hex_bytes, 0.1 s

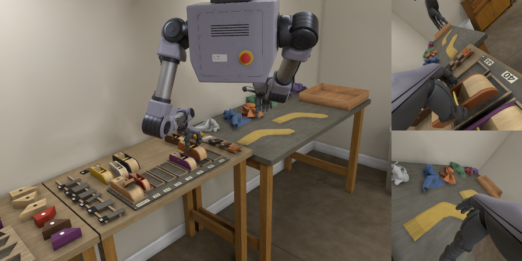R 312 681 1835, -6 100 -4, 38 6 92, 96, tips 15 -12 123, 26 105 124, 5 106 125, -16 106 122, -40 102 103. L -65 762 1615, -7 100 7, -72 0 -69, 47, tips 14 -16 124, 23 -78 125, 5 -78 125, -12 -43 56, -28 -40 51. Base. Camera 1698, -2 39 92, 100 6 0

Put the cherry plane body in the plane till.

80080080080080080000080080080080080080080080080080080080080080080080F7FD806800800800A8F800800800800800800800800800800800800800800800800800800
